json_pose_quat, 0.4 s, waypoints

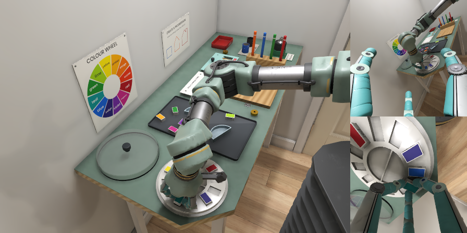R 493 -155 836, 11 -17 -98, 50 86 -10, 20, tips 0 -16 145, 16 10 146, -16 9 146. L 425 108 1050, 23 -97 -7, -97 -22 -4, 142, tips 0 82 147, 71 -41 147, -71 -41 147. Base. Camera 476 229 1460, 4 -75 -66, -100 0 -6
{"right": {"position": [0.493, -0.155, 0.836], "rotation": [0.075, 0.255, 0.961, -0.071], "gripper": 0.020, "thumb": [0.000, -0.016, 0.145], "index": [0.016, 0.010, 0.146], "middle": [-0.016, 0.009, 0.146]}, "left": {"position": [0.425, 0.108, 1.050], "rotation": [0.414, 0.564, -0.466, 0.542], "gripper": 0.142, "thumb": [0.000, 0.082, 0.147], "index": [0.071, -0.041, 0.147], "middle": [-0.071, -0.041, 0.147]}, "base": [0.000, 0.000, 0.000]}

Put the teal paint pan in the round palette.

{"right": {"position": [0.494, -0.155, 0.831], "rotation": [0.030, 0.256, 0.966, -0.019], "gripper": 0.005, "thumb": [0.000, -0.010, 0.142], "index": [0.007, 0.006, 0.142], "middle": [-0.005, 0.004, 0.140]}, "left": {"rotation": [0.413, 0.564, -0.466, 0.542]}, "base": [-0.001, 0.000, 0.000]}
